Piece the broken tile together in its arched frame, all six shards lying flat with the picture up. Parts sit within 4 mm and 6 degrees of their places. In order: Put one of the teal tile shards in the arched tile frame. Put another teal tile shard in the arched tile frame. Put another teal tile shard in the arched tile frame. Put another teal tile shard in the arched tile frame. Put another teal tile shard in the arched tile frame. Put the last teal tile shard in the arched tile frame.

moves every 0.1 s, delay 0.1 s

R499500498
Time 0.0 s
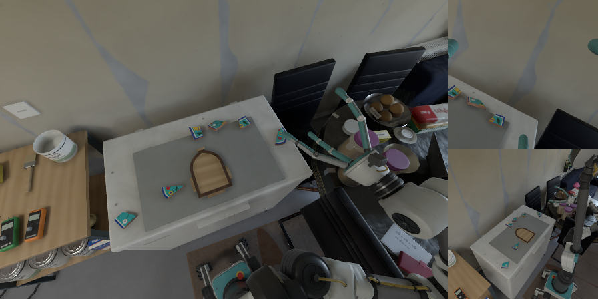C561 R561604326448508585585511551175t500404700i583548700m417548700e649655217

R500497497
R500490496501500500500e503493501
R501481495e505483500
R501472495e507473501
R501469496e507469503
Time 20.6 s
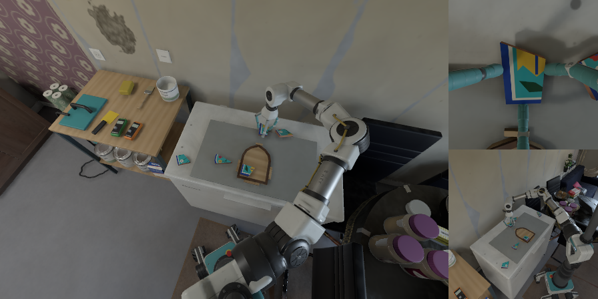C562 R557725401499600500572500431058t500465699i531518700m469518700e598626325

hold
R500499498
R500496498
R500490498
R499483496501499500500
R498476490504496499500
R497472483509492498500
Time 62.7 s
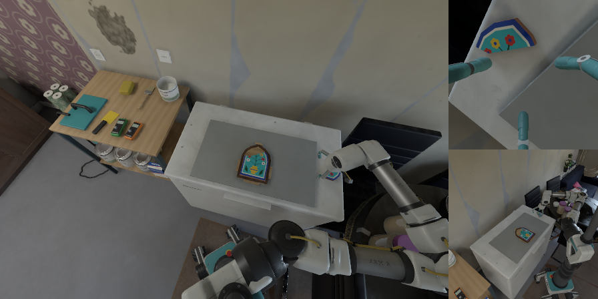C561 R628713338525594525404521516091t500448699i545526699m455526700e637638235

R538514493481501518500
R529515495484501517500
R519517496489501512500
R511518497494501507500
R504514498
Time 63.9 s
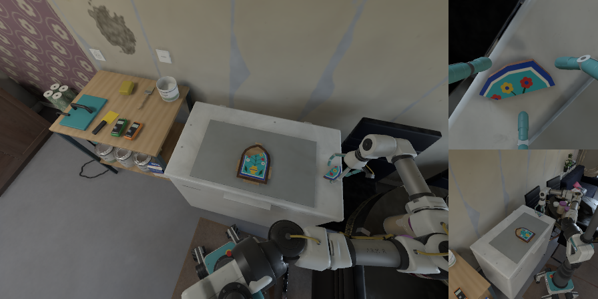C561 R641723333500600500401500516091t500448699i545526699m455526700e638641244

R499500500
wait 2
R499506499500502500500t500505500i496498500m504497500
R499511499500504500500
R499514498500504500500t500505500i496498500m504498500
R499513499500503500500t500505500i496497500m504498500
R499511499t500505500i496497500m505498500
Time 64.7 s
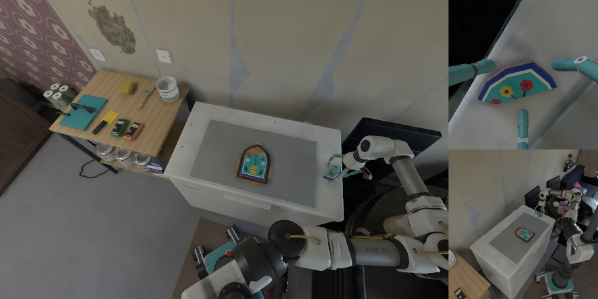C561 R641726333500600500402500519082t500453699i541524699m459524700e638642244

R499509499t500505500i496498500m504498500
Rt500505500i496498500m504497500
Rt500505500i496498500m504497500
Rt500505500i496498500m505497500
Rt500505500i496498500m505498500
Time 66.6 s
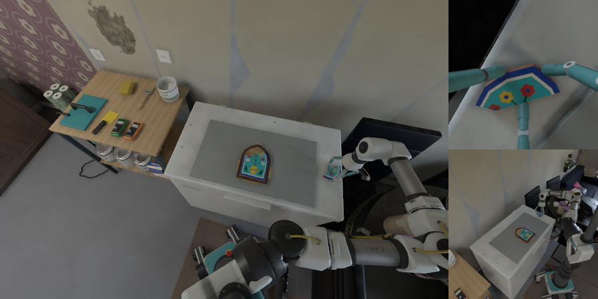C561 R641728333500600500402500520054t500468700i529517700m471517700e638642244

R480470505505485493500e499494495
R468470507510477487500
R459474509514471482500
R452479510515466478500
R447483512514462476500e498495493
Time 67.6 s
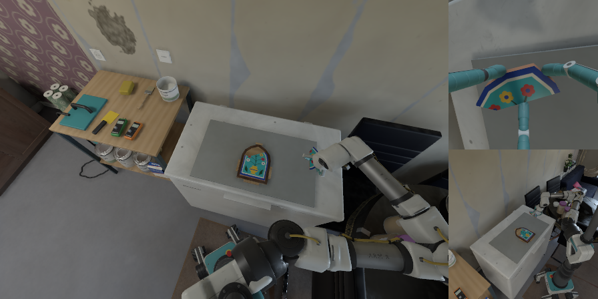C561 R610709346527589538429545446054t500468700i529517700m471517700e638637243

R438496522493453486500
R438498521493453486500
R437499522494452485500
R437502522494452486500
R438504522492453487500
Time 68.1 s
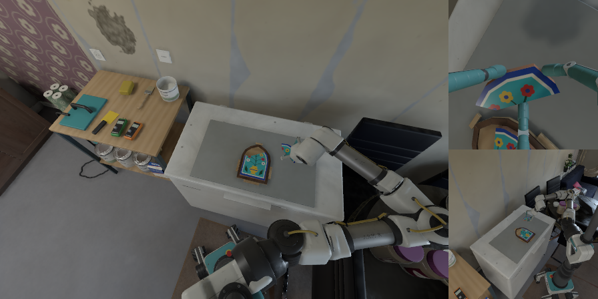C561 R583707356517588544492546411054t500468700i529517700m470517700e638638265

R440505523488453489500
R442507524483454490500
R447509524478457493500
R453511522474462495500
R461513518474469498500
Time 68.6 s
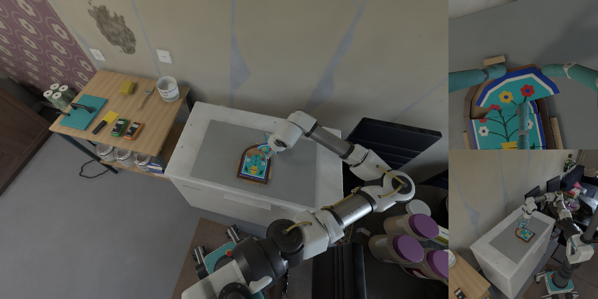C561 R557710366504595532558524422054t500468700i529517700m470517700e630649295

R469515513477475499500
R479517508484483499500
R487518504490489499500e482511520
R494514501
hold
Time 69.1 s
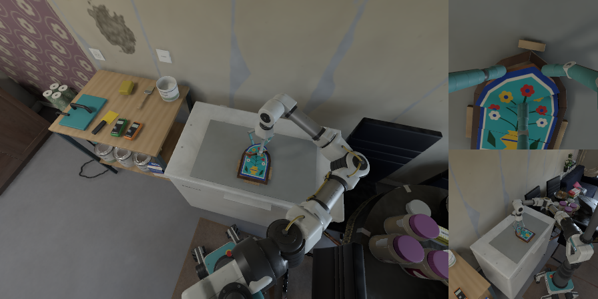C562 R545717369500600501583501444054t500468700i529517700m470517700e615662316

hold
hold
hold
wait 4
R499500498499499500500
R498502498498498500500
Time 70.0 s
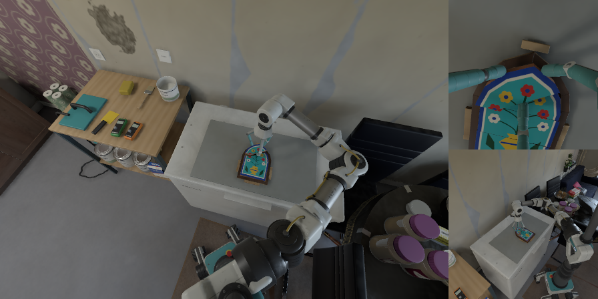C562 R545719369500600500584500445054t500468700i529517700m470517700e615662316

R498504498
R499507498499498500500
R500506497
R501504496
R500502496
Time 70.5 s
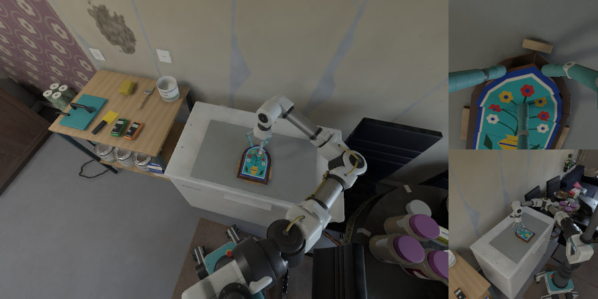C562 R544721369500600498585499447054t500468700i529517700m470517700e615662317

R500501496
R499501498496500499500
R499503500491500499500
R499503502489500499500m507496499
R500503502490500499500
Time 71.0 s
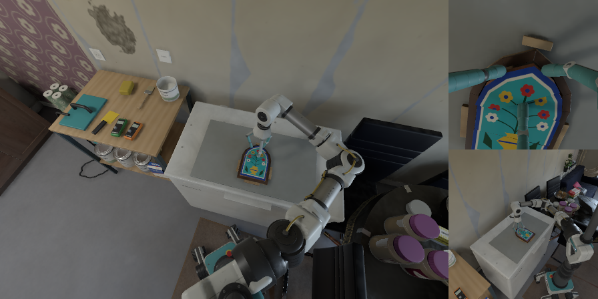C562 R544722368501600492585495447054t500468700i529517700m470517700e613663318

R500501501494500499500
hold
hold
hold
R500501498500500500500t500504499i497498499m506496499
Rt500501500i499499500m502499500
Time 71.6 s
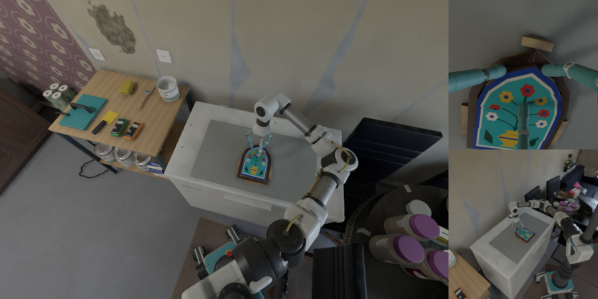C562 R545722368501599485585491448053t500468700i529517700m471517700e610665321

Rt500499500i501500500m499500500
R500501499t500499500i501501500m499501500
R499501499t500498500i502501500m498501500
R499499499t500497500i502502500m497501500
R499492500t500492500i505503500m495503500
R500483500501500500500t500486500i509505500m491505500
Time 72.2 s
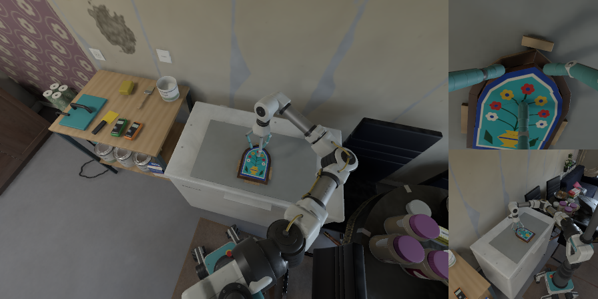C562 R545722368501599485585491448060t500465700i531518700m468519700e610665321

R501473499504500499500t500486500i512506500m489506499
R503467497508500499500i508504500m492504499
R506466495514499498500t500497500
R508467493518499497500i501501500
R511471491521499496500
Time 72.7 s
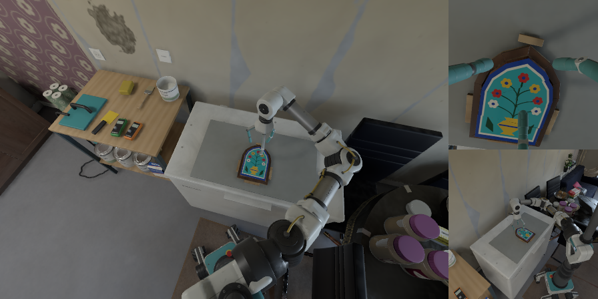C562 R546710369503600496585495448087t500450700i543524700m456525699e611662320

R513473490522500496500
R518476490522500496500
R522477489522500497500
R528477488521500497500
R534477487520499497500
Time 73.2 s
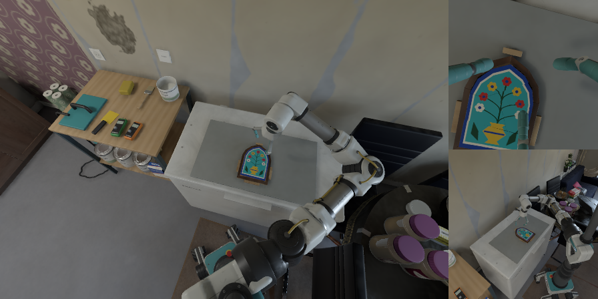C562 R554699367508596528585508448087t500450700i543525700m456525699e622655309

R538480487516499497500
R538483488511500498500
R533488491506500499500
R525492494
R515495496
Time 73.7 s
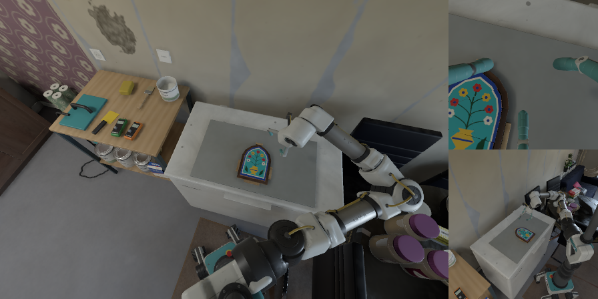C561 R569691365511588546586515451087t500450700i543525700m456525699e634646286

hold
hold
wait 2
R499500499501500500500
hold
hold
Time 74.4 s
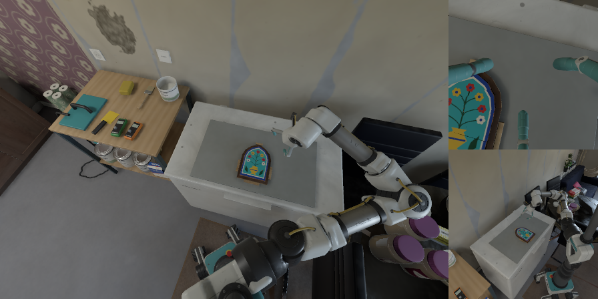C561 R572690364511588547586515451087t500450700i543525700m456525699e635645281

R500501498
hold
hold
hold
hold
hold
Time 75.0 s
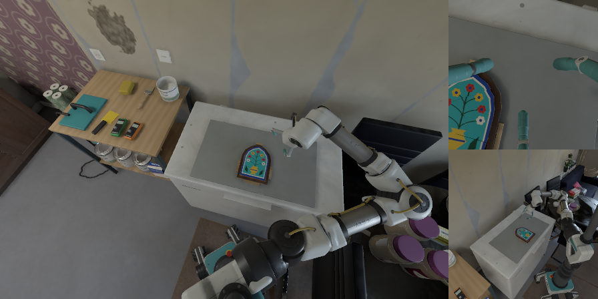C561 R572690364511588547586515451087t500450700i543525700m456525699e635644281

hold
hold
hold
hold
hold
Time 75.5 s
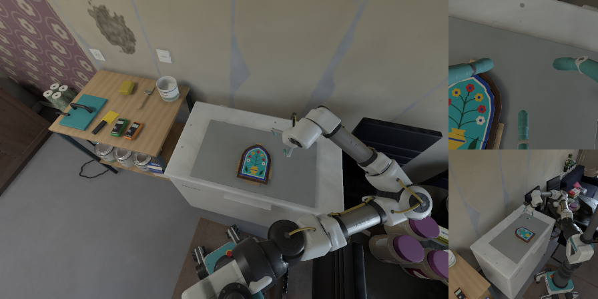C561 R572690364511588547586515451087t500450700i543525700m456525699e635644281

done
